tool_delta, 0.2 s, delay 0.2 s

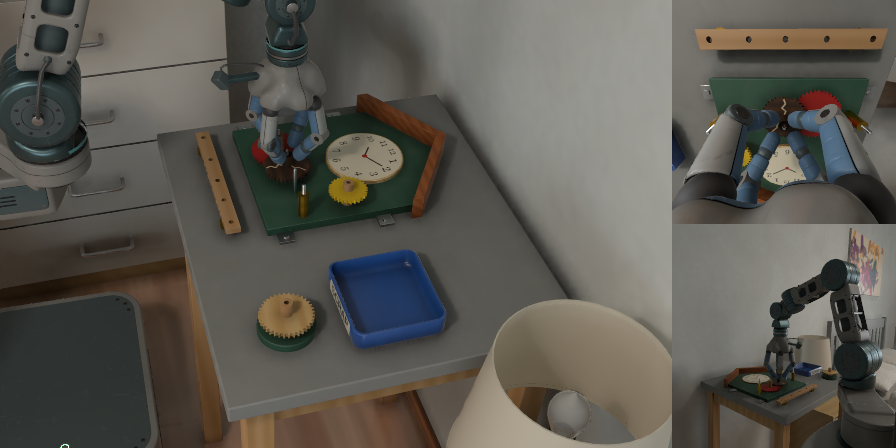R -41 881 1140, 0 100 0, 47 0 88, 23, tips 0 -22 157, 20 0 157, 0 20 157, -21 0 157. Base. Camera 937, 3 67 74, 100 -4 0

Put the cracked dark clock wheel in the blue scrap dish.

R500500516500500500489t500507500i495500501m500494501r506500501 B500500500
